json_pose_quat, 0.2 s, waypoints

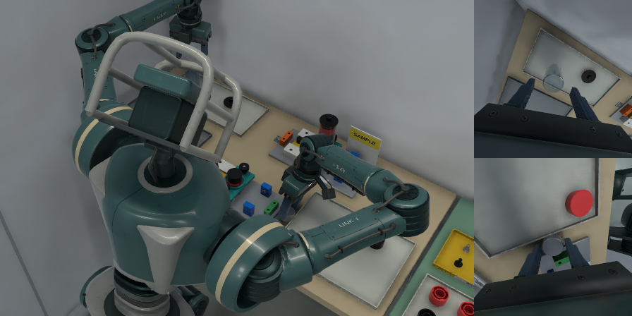R 363 -44 30, -25 9 -96, -96 -12 24, 45. L 504 482 153, 0 2 -100, 43 -90 -2, 70. Base. Camera -390 -606 1192, 49 49 -72, 71 -70 1
{"right": {"position": [0.363, -0.044, 0.030], "rotation": [0.050, 0.738, -0.661, -0.124], "gripper": 0.045}, "left": {"position": [0.504, 0.482, 0.153], "rotation": [0.008, -0.976, -0.218, -0.001], "gripper": 0.070}, "base": [0.000, 0.000, 0.000]}

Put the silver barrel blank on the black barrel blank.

{"right": {"position": [0.361, -0.044, 0.022], "rotation": [0.054, 0.738, -0.661, -0.126]}, "left": {"position": [0.504, 0.481, 0.153], "rotation": [0.007, -0.977, -0.215, -0.001]}, "base": [0.000, 0.001, 0.000]}
